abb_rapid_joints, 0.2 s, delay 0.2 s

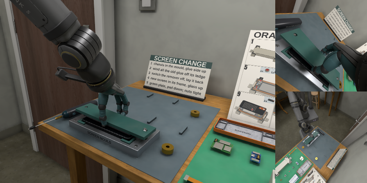R joints 55 18 39 128 44 16 -84, 444 -50 42, -3 -4 -100, 92 39 -4, 51, tips 13 8 104, 17 71 105, 4 71 105. Torso joints 514. Base. Camera 240 -469 286, 52 78 -34, 83 -55 2
MoveAbsJ [54.8,18.0,38.9,128.0,44.5,15.6,-84.2], vmax, fine, tool0;
g_MoveTo 50.6;
Set_thumb [13.3,7.7,104.3];
Set_index [17.5,70.8,105.3];
Set_middle [3.5,71.1,105.2];
Set_torso [514.5];
Set_base [0.0,0.0,0.0];

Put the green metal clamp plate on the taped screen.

MoveAbsJ [55.0,16.9,39.7,129.5,45.9,14.0,-83.6], vmax, fine, tool0;
g_MoveTo 36.2;
Set_thumb [13.0,28.1,101.4];
Set_index [17.7,58.9,104.4];
Set_middle [3.5,64.2,104.4];
Set_base [-0.1,-0.2,0.0];
